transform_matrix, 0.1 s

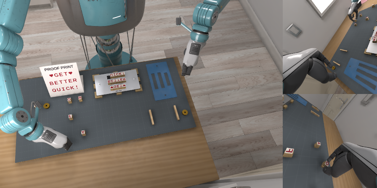R 643 -256 46, 0 0 -100, 60 80 0, 10, tips 15 29 124, 15 65 125, 6 43 74. L 481 270 185, 0 0 -100, -91 42 0, 10, tips 15 -29 124, 15 -65 125, 7 -43 74. Base. Camera 868 -30 876, -41 14 -90, 22 97 5
right matrix: -0.799 0.601 0.000 0.643 0.601 0.799 -0.003 -0.256 -0.002 -0.002 -1.000 0.046; gripper: 0.010; thumb: 0.015 0.029 0.124; index: 0.015 0.065 0.125; middle: 0.006 0.043 0.074
left matrix: -0.418 -0.908 0.002 0.481 -0.908 0.418 0.004 0.270 -0.004 0.000 -1.000 0.185; gripper: 0.010; thumb: 0.015 -0.029 0.124; index: 0.015 -0.065 0.125; middle: 0.007 -0.043 0.074
base: 0.000 0.000 0.000

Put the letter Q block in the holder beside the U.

right matrix: -0.799 0.601 0.000 0.643 0.601 0.799 -0.003 -0.256 -0.002 -0.003 -1.000 0.046; gripper: 0.005; thumb: 0.015 0.032 0.124; index: 0.015 0.061 0.125
left matrix: -0.418 -0.908 0.002 0.481 -0.908 0.418 0.004 0.269 -0.004 0.000 -1.000 0.185; index: 0.015 -0.066 0.125; middle: 0.007 -0.043 0.073
